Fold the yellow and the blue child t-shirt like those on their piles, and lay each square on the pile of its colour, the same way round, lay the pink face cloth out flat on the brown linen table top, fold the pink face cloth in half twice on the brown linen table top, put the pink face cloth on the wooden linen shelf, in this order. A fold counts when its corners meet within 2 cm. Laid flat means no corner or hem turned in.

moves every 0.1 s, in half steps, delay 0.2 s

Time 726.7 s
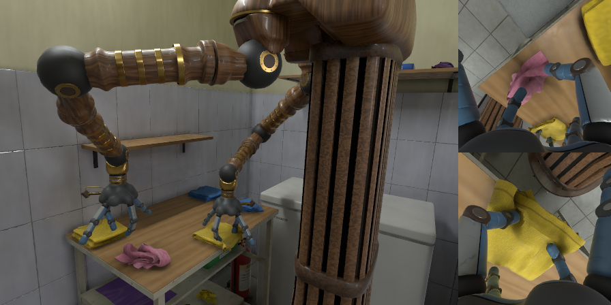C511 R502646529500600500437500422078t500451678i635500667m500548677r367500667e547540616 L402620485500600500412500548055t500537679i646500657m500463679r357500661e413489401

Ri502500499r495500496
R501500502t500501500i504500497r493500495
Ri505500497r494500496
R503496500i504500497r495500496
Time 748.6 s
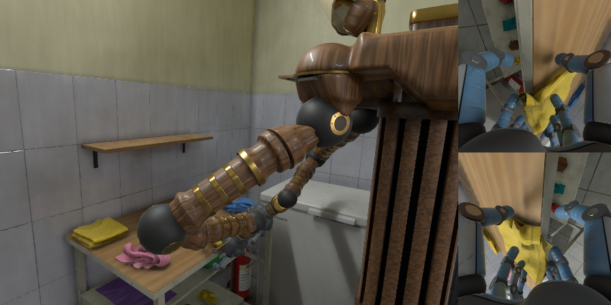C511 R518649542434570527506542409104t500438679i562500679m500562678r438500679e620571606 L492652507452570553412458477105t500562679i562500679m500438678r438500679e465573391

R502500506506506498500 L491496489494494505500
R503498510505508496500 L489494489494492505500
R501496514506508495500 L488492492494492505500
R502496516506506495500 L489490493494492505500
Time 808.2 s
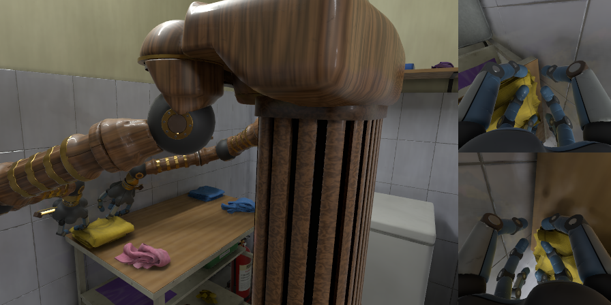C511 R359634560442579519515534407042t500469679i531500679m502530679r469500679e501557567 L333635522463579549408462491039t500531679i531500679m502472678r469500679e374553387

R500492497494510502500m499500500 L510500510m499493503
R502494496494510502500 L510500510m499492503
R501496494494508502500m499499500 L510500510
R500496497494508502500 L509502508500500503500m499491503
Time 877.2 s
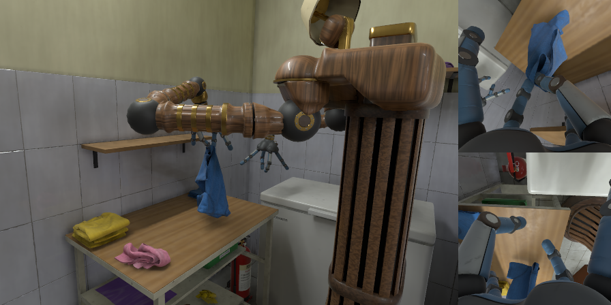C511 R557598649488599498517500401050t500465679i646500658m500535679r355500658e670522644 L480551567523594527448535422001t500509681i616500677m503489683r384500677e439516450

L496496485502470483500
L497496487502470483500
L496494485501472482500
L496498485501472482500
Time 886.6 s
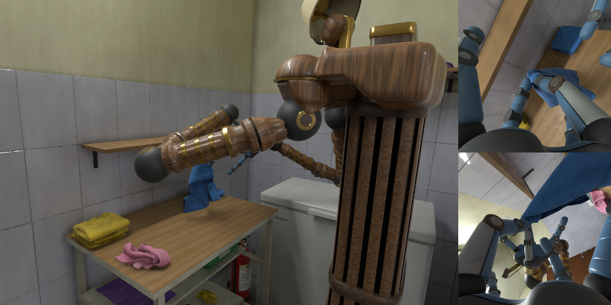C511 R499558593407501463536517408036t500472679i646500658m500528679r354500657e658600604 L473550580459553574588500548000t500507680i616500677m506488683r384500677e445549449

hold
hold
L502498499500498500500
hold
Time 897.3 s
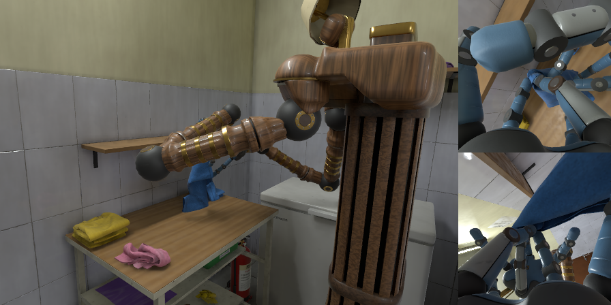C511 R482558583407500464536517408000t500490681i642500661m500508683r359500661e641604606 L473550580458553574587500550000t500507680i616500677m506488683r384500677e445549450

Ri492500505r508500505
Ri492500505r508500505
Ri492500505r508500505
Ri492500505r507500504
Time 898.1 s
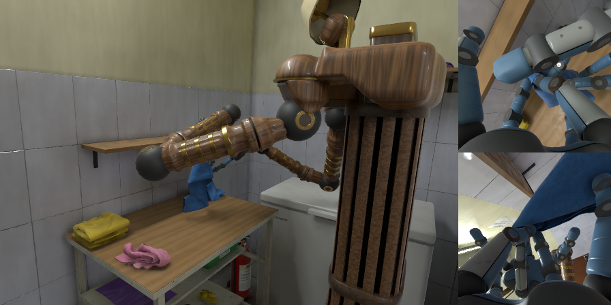C511 R482558583407500464536517408000t500490681i623500674m500507683r377500673e641604606 L473550580458553574587500550000t500507680i616500677m506488683r384500677e445549450

hold
Rr503500502
hold
hold
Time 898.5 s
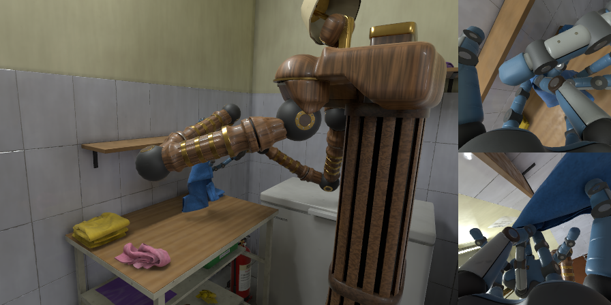C511 R482558583407500464536517408000t500490681i616500677m500507683r384500677e641604606 L473550580458553574587500550000t500507680i616500677m506488683r384500677e445549450

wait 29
R508496501
R514496504
R517496505
R515496503
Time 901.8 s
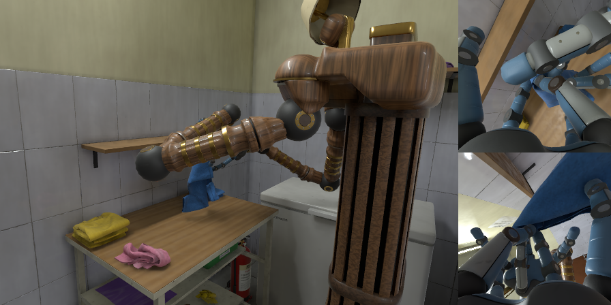C511 R483558584407500464535517408000t500490681i616500677m500507683r384500677e642604606 L473550580458553574587500549000t500507680i616500677m506488683r384500677e445549450

R515494503
R514496504
R510498503
R504498499
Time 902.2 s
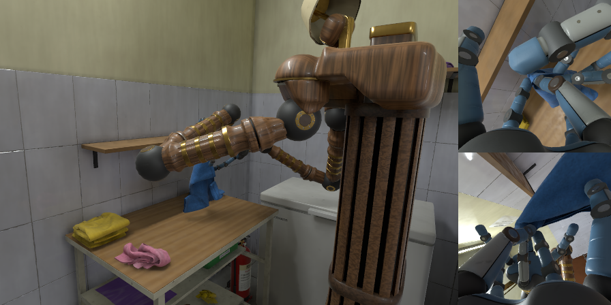C511 R486557586407500464535517408000t500490681i616500677m500507683r384500677e645603605 L473550580458553574587500549000t500507680i616500677m506488683r384500677e445549450

hold
hold
hold
hold
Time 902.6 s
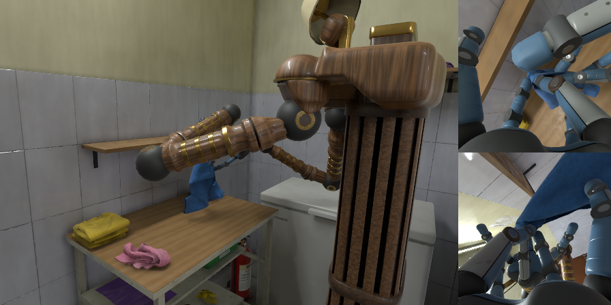C511 R486557586407500464536517408000t500490681i616500677m500507683r384500677e646603606 L473550580458553574587500550000t500507680i616500677m506488683r384500677e445549450

hold
hold
hold
hold
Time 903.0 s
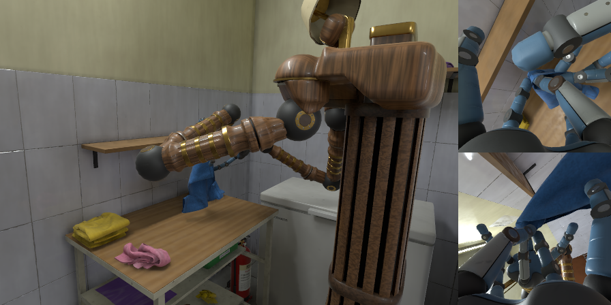C511 R486557586407500464536517408000t500490681i616500677m500507683r384500677e646603606 L473550580458553574587500550000t500507680i616500677m506488683r384500677e445549450

hold
hold
hold
hold
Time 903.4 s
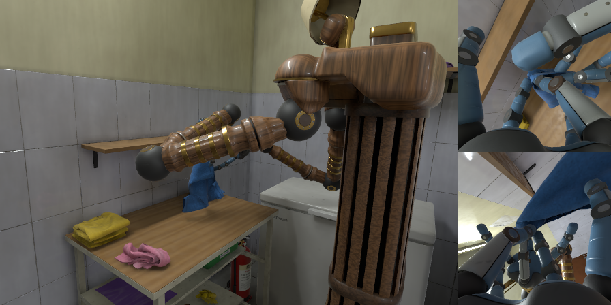C511 R486557586407500464536517408000t500490681i616500677m500507683r384500677e646603606 L473550580458553574587500550000t500507680i616500677m506488683r384500677e445549450

hold
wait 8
Lt500497496i506500497m494512492r493500497
Lt500513499i519500489m494490498r483500491
Lt500525499i522500487m494479497r479500487
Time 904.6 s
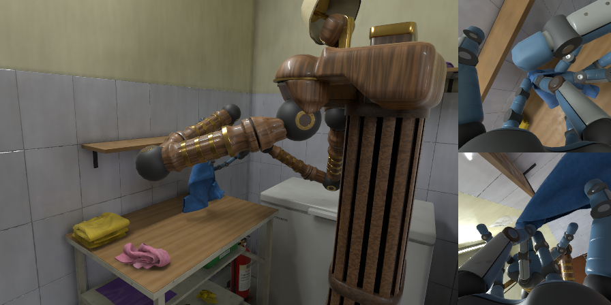C511 R486557586407500464536517408000t500490681i616500677m500507683r384500677e646603606 L473550580458553574587500550000t500507680i617500677m506488683r383500677e445549450

Lt500524500m495474500r484500489
Lt500518500i513500490m499481499r485500489
Lt500507500i510500492m500492499r489500492
hold
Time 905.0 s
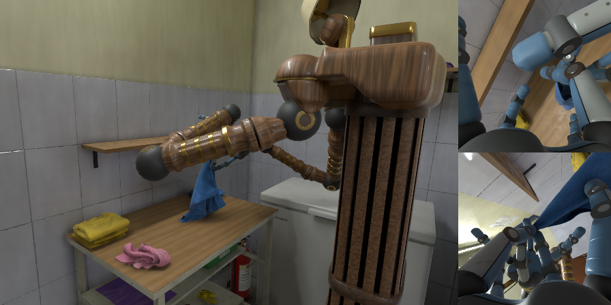C511 R486557586407500464536517408000t500490681i616500677m500507683r384500677e646603606 L473550580458553574587500550046t500532679i638500664m500467680r362500664e445549450

Lr498500498
L500496497
R502498499 Lr498500498
Lr496500497
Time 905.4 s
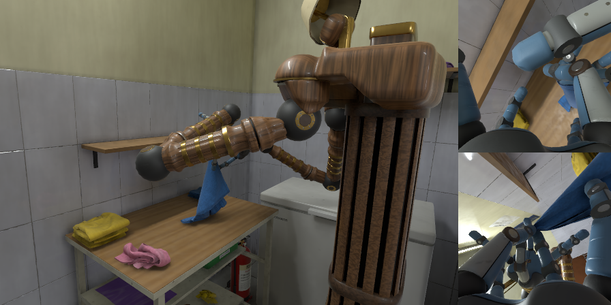C511 R487557586407500464536517408000t500490681i616500677m500507683r384500677e646603606 L473550580458553574587500550050t500535679i646500657m500465679r357500660e445549450

R502496499 L501498494
Lr498500498
R503496498 L501498494
R504496499 L498498494
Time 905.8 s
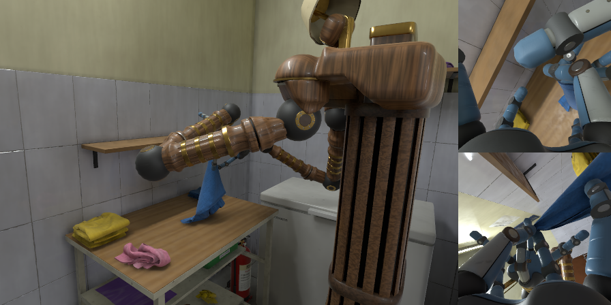C511 R487557586407500464536517408000t500490681i616500677m500507683r384500677e646603606 L473550580458553574587500550050t500535679i646500657m500465679r354500657e445549450

R503494500 L498498494
R502494503500498497500 L498498491500506500500e498496478
R502494506502496493500 L497500487500512500500e499496460
R504492512504496492500 L497500477500514500500
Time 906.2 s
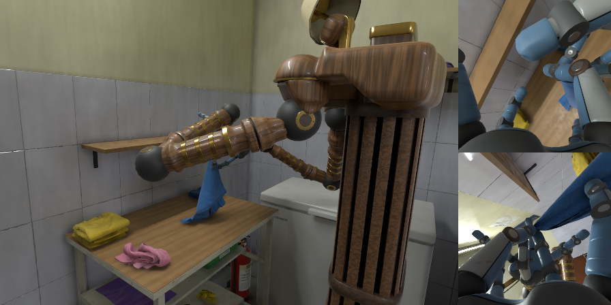C511 R487556587407501463536517408000t500490681i616500677m500507683r384500677e646602607 L472550579459553574588500548050t500535679i646500657m500465679r354500657e445549447

R504490518505496491500 L496500470500516500500
R505486522505496491500 L495502465500518500500
R505484522506496488500 L496504460500518500500e511506420
R502484519506496488500 L498504458500518500500e512502419
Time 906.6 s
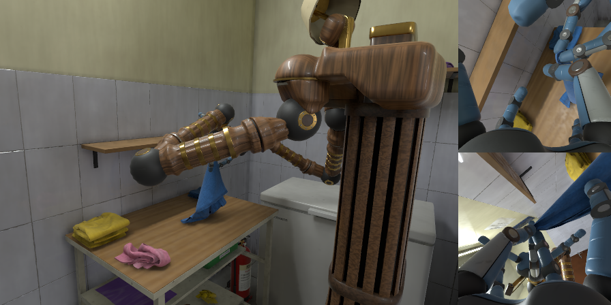C511 R488555591409509461540517410000t500490681i616500677m500507683r384500677e645595616 L471550574468553578593501537050t500535679i646500657m500465679r354500657e446550434

R502484512506496488500 L496504460502518499500e516502421
R501484504506494485500 L496510462500518500500
R501482502509492480500 L495514465500520500500
R502480499511492479500 L495520465499522498500
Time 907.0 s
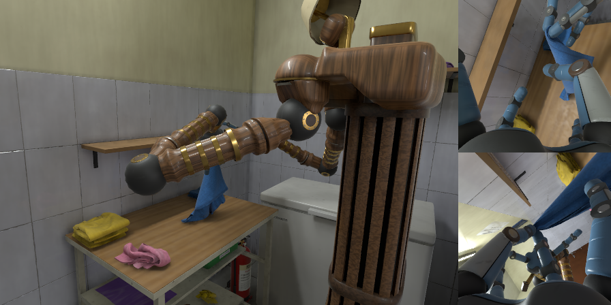C511 R488552594412520458545517412000t500490681i616500677m500507683r384500677e643584627 L471552565478553582597501525050t500535679i646500657m500465679r354500657e449550417

R500478497511492479500 L497526464499520498500
R500478497511492479500 L498532466500520500500e528498435
R500478497511492479500 L497536467500520500500e527494438
R503478498509492480500 L497540467499518498500e525494445
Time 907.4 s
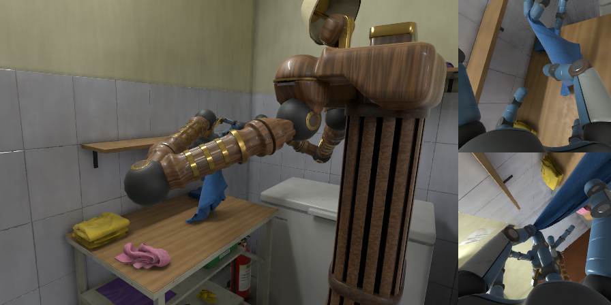C511 R488548594419538455553515417000t500490681i616500677m500507683r384500677e638566640 L470558558491553584600501510050t500535679i646500657m500465679r354500658e455551402

R503478495509492480500 L500544467499518498500e523494449
R503476495508492481500 L499546470499516498500e521494453
R503476495508492481500 L498546471500516500500e519488462
R505476496509492483500 L500546472500516500500
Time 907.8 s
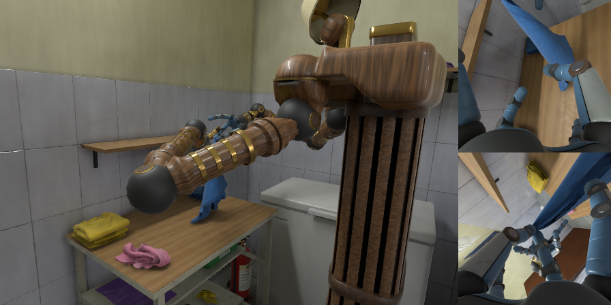C511 R489544593429553454560512421000t500490681i616500677m500507683r384500677e631550649 L470567551502553585600501497050t500535679i646500657m500465679r354500658e461550390

R505478496508494484500 L499546473499514498500
R506480495506494485500 L500544474499514498500
R505482493507494487500 L500540477500512500500
R505484493506496488500 L502536480500512500500
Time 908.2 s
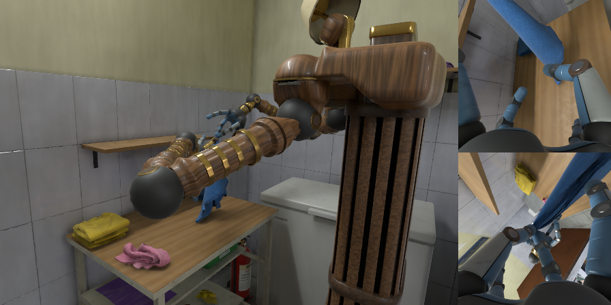C511 R490540593439564454565509425000t500490681i616500677m500507683r384500677e624536653 L470578546512553584599501485050t500535679i646500657m500465679r354500658e466549383

R506484495504496489500 L502534483497510500500e503500495
R504488499 L501520489e499496498
R502496499502498499500 L502506496500502500500e497496502
R503498498 Le495496504
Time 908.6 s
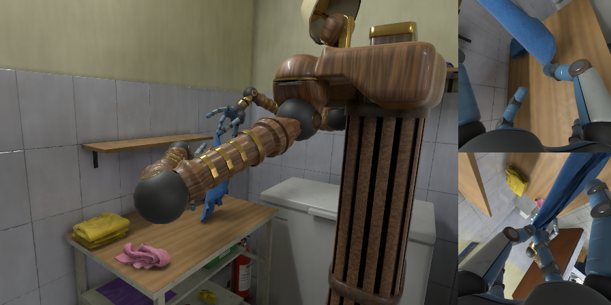C511 R490538592445570455568506427000t500490681i616500677m500507683r384500677e620529654 L470585542518553583598501479050t500535679i646500657m500465679r354500658e468550380

hold
hold
hold
hold
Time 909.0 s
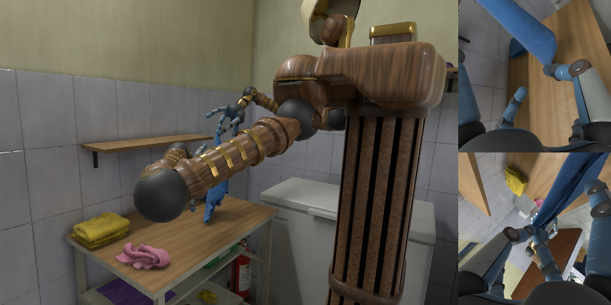C511 R490537592445570455568506427000t500490681i616500677m500507683r384500677e620528654 L470585542518553583598501478050t500535679i646500657m500465679r354500658e468549380

L503500500
hold
hold
hold
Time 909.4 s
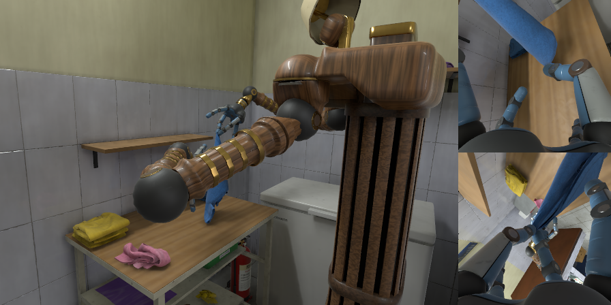C511 R490538592445570455568506427000t500490681i616500677m500507683r384500677e620528654 L470585542518553583598501478050t500535679i646500657m500465679r354500658e468550380

hold
hold
hold
hold
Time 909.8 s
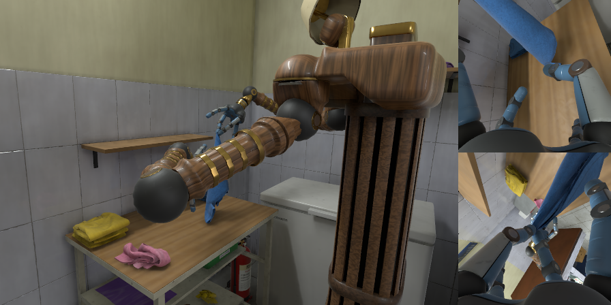C511 R490538592445570455568506427000t500490681i616500677m500507683r384500677e620528654 L470585542518553583598501478050t500535679i646500657m500465679r354500658e468550380

hold
hold
hold
hold
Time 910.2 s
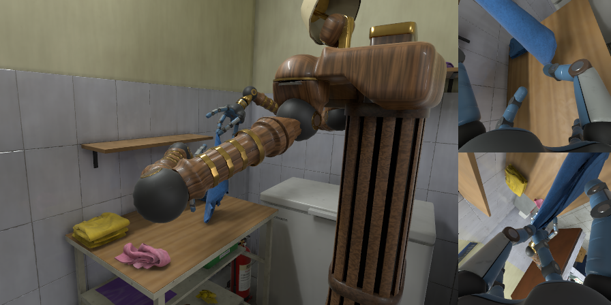C511 R490538592445570455568506427000t500490681i616500677m500507683r384500677e620528654 L470585542518553583598501478050t500535679i646500657m500465679r354500658e468550380

hold
hold
hold
hold
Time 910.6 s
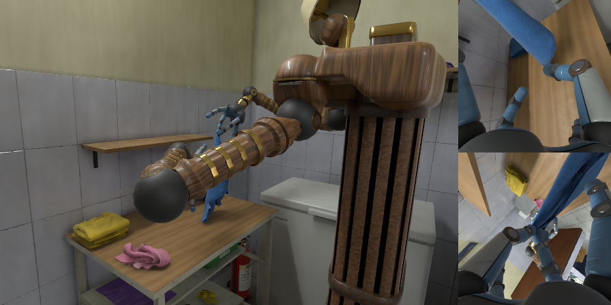C511 R490538592445570455568506427000t500490681i616500677m500507683r384500677e620528654 L470585542518553583598501478050t500535679i646500657m500465679r354500658e468550380

hold
R503496500498506494500 L504498499
R501494502495510491500e491476502 L507500499500498500500
R500492500495512491500 L509500498502496499500
R503492500496512488500 L512500498
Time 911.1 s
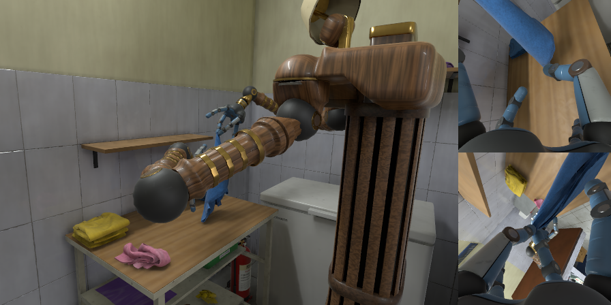C511 R490537592446571455566504425000t500490681i616500677m500507683r384500677e620526655 L470585542518553583598501479050t500535679i646500657m500465679r354500658e468550380

R503492500494514487500 L510502500503498500500
R501492502494514487500 L510502500503496500500
R501490502493514485500 L510500500503496500500
R501490502493516485500 L510500500504496499500
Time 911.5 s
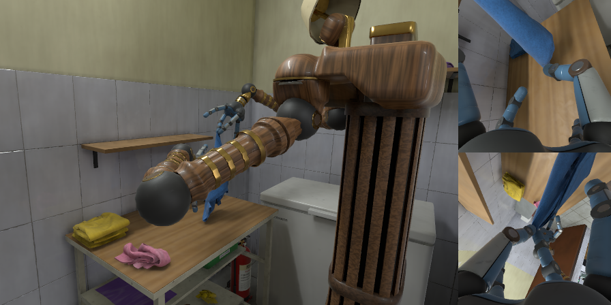C511 R490536592448575458558494419000t500490681i616500677m500507683r384500677e618520655 L472586542516552584598500481050t500535679i646500657m500465679r354500658e470552379

R501490502493518485500e487462500 L511502501504496499500e506512501
R501490502494518482500 L513502500503496500500e508520501
R501490502494518482500 L513500500503496500500
R501490502494518482500 L511500501504496499500
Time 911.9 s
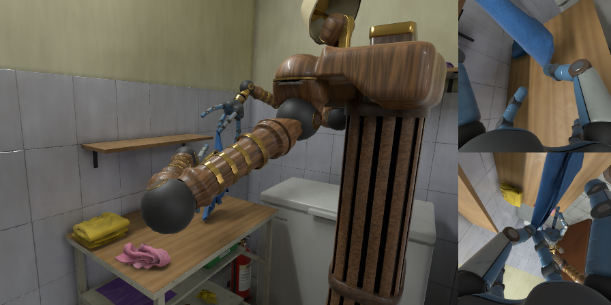C511 R490534593452578460546484413000t500490681i616500677m500507683r384500677e616512655 L474586543514549586599500484050t500535679i646500657m500465679r354500658e472556378

R500490503492520481500 L511502501504496499500
R500490503491522482500 L511502501503494500500
R501490502491520482500 L512502503503494500500
R502490503491520479500e481462495 L514502504504496499500
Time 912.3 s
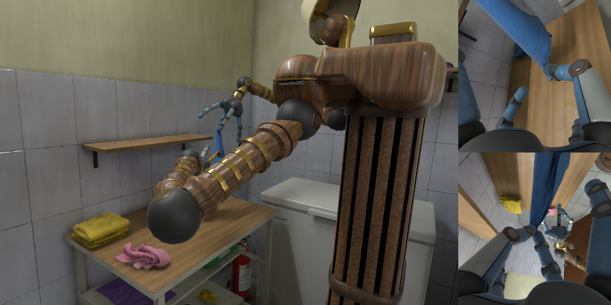C511 R490533594458583462529473408000t500490681i616500677m500507683r384500677e612505655 L476587543511547588599500487050t500535679i646500657m500465679r354500658e476562378

R502492503491522479500 L511502504504496499500
R501492502491522479500 L509502505504494499500
R501492502491522479500 L511502507504494499500
R501492504491524479500 L511502507503494500500
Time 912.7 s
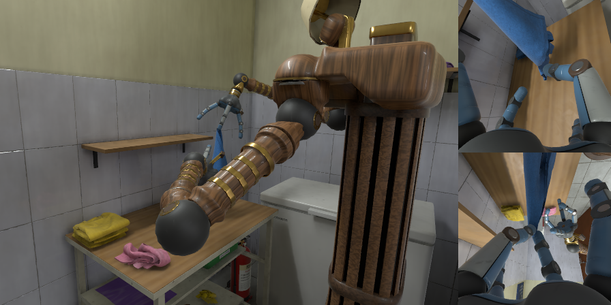C511 R490531595465586462509463408000t500490681i616500677m500507683r384500677e609498654 L478587544508544589600500491050t500535679i646500657m500465679r354500658e481568378

R502494503491526479500e485474494 L511500507503496500500
R502496503491526482500 L509500508504496499500
R502494503492528486500e496478495 L509502508506494501500
R502494503493530488500 L511502507506494501500
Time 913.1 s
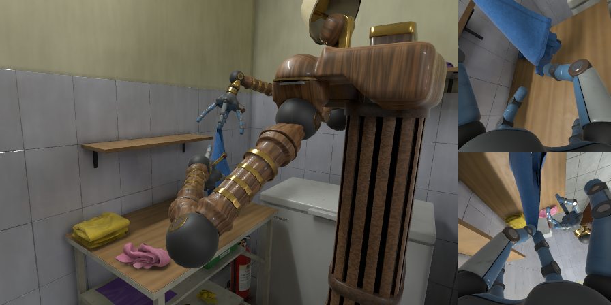C511 R490530596472588462485457411000t500490681i616500677m500507683r384500677e607492652 L479588546505542591600500495050t500535679i646500657m500465679r354500658e485575380

R504494502493532488500 L511500507506496501500
R502496503492532486500e503476495 L509500508506496501500
R504496505492530486500 L509502511506494501500
R502494503493530488500 L510502510504494499500
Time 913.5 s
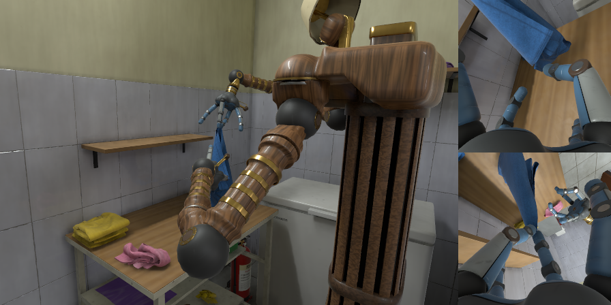C511 R490529596473589463460455421000t500490681i616500677m500507683r384500677e608487651 L481588548501537593600501499050t500535679i646500657m500465679r354500658e491582381

R502496503493532488500 L509500508503494500500
R502496503493532488500e501478494 L510500510504496502500
R502496503491530489500 L511500511506496501500
R504494502491530489500e502476493 L509502511506494501500
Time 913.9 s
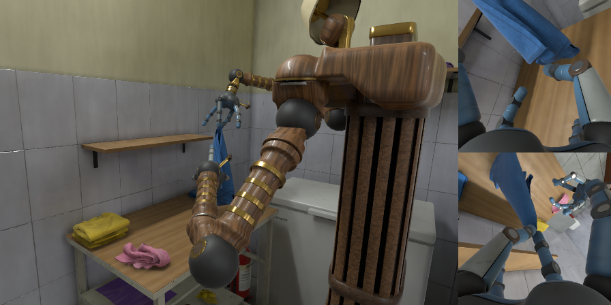C511 R490529598473589464437456436000t500490681i616500677m500507683r384500677e609482650 L482588551497534594600501503050t500535679i646500657m500465679r354500658e496589384

R504496502493530488500 L509502511506494501500
R504496502493530488500 L507500509506496501500
R502496503493528488500 L507500509504496499500
R502496503493528488500e494500499 L509500511503494500500
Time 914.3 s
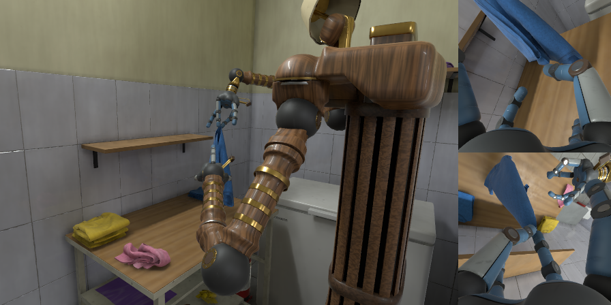C511 R491528598473590465420459455000t500490681i616500677m500507683r384500677e610476649 L484589554493530595600501507050t500535679i646500657m500465679r354500658e503595387

R502496503491528489500e492512503 L509502511504494502500
R504498502491528489500 L509500511506496501500
R504498502493528488500 L507500512504496499500e508514514
R504496502494526489500 L507500509503496500500e501510514
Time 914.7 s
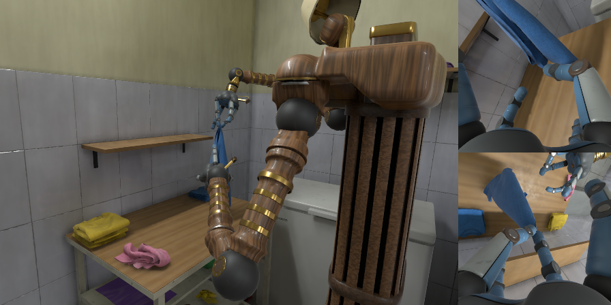C511 R491528600474590466409465477000t500490681i616500677m500507683r384500677e610476648 L485589556490527596599501510050t500535679i646500657m500465679r354500658e509601391

R502496503494526489500e494508502 L507500509504496502500e503510513
R502496503494526489500e489524509 L506500511506496501500e504508512
R502498503494524489500 L507500512504496499500e503508513
R503498500494522492500 L506500511504496499500e503508513
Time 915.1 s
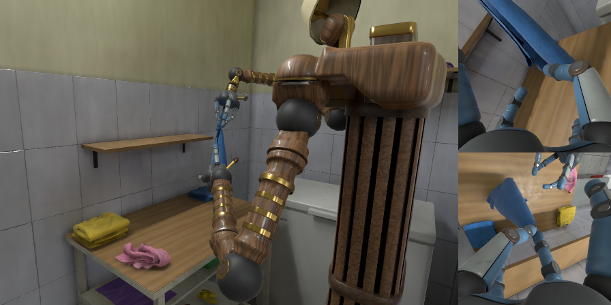C511 R491528600475591466404473498000t500490681i616500677m500507683r384500677e610476648 L486589559487524596599501513050t500535679i646500657m500465679r354500658e510603393

R504498499494522492500 L505500509503496500500e503508513
R503498500495522491500 L505500509503496500500e502508512
R501496502495520491500e491510502 L505500509503496500500e502506512
R503498500494518492500e489530509 L505500509503498500500e500506510
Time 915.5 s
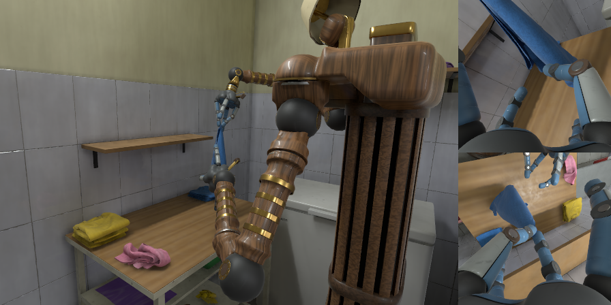C511 R491528601475591467403480517000t500490681i616500677m500507683r384500677e610473648 L487589562484522596599500516050t500535679i646500657m500465679r354500658e511604395

R503500500495518494500 L505500509503498500500e497506510
R503498500497516492500 L505500509503496500500e497506510
R504496499497514492500 L505498506503498500500e497504510
R503498498498514494500 L504498505503498500500e496502508
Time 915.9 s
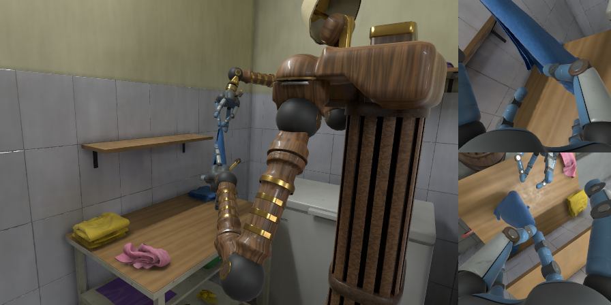C511 R491528602476591467406486531000t500490681i616500677m500507683r384500677e609475648 L487590565482520596598500518050t500535679i646500657m500465679r354500658e511606397

R502498499
R502498499500502500500
hold
hold
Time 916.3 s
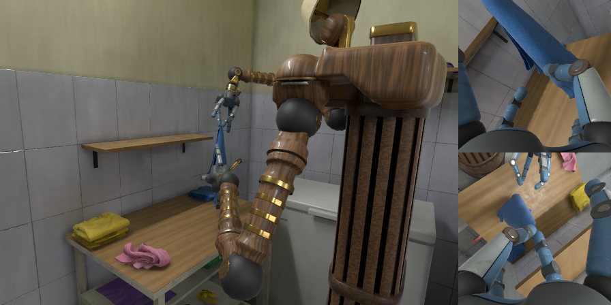C511 R492527602477592467408490538000t500490681i616500677m500507683r384500677e610474648 L488590566481518596598500520050t500535679i646500657m500465679r354500658e511606398

hold
hold
hold
hold
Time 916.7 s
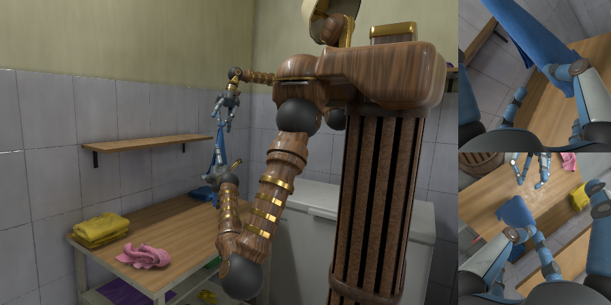C511 R492528602476591467408490538000t500490681i616500677m500507683r384500677e610474648 L488590566481518596598500520050t500535679i646500657m500465679r354500658e511606398

L500500497
hold
hold
hold
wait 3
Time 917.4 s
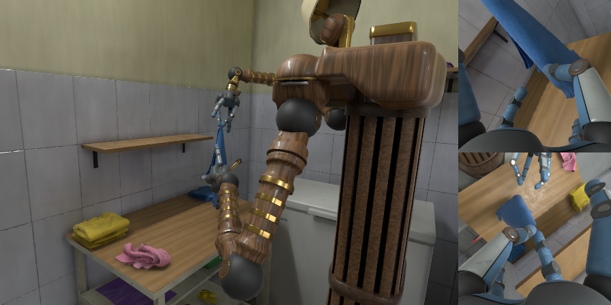C511 R492528602476591467408490538000t500490681i616500677m500507683r384500677e610474648 L488590566481518596598500520050t500535679i646500657m500465679r354500658e511606398

hold
hold
hold
hold
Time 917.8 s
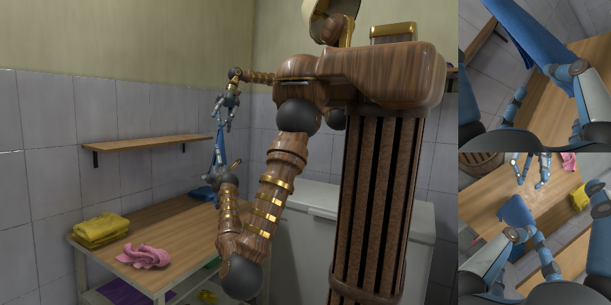C511 R492528602476591467408490538000t500490681i616500677m500507683r384500677e610474648 L488590566481518596598500520050t500535679i646500657m500465679r354500658e511606398

hold
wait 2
L499498498t500499500
L489498506500506500500t500495500m500505500
L478500515500512500500t500495500
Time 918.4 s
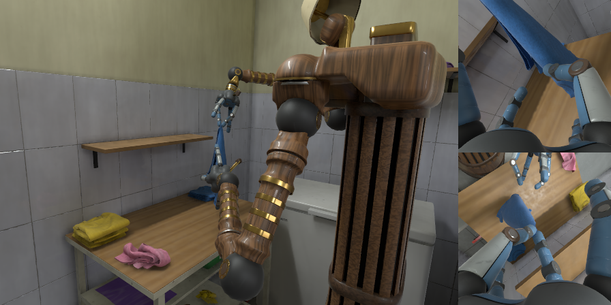C511 R492528602476591467408490538000t500490681i616500677m500507683r384500677e610474648 L487590566481518596598500520050t500535679i646500657m500465679r354500658e510606398

L471500521500514500500t500495500m500505500
L467500523500516500500t500495500m500505500
L466498524498520501500t500498499m500502499
L465498527498522501500t500495498i496500503m500507497r503500503
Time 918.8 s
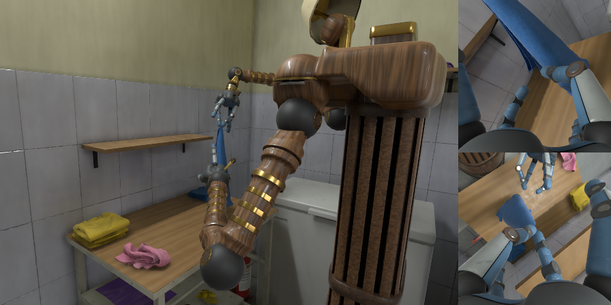C511 R492528602477591467408490538000t500490681i616500677m500507683r384500677e610474648 L481590570491519598600500510039t500529679i646500657m500471679r354500658e493597399

L468496528500522500500t500499500i500500501m500501500r500499500
L471498525500522500500t500497499i499500501m500504499r502500501e384380531
L476498524498520501500t500495498i495500504m500507497r504500503e397380538
L482498522498518501500t500501501i501500499m500499501r498500498e406374546
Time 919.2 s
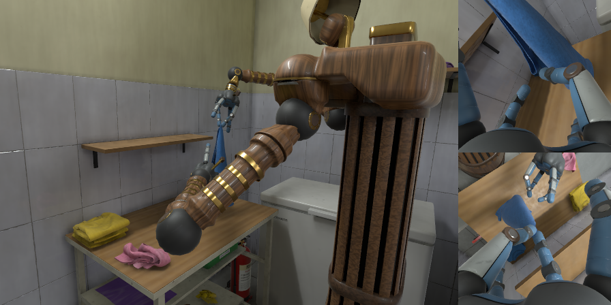C511 R491528602477592467408490538000t500490681i616500677m500507683r384500677e610474648 L475590577507520598600500493032t500526678i645500659m500474678r356500660e467573404

L487500523500512500500t500499500i501500500m500501500r495500496
L492502529t500503502i504500496m500496503r493500493
L505506535r495500496
L510506535r497500497
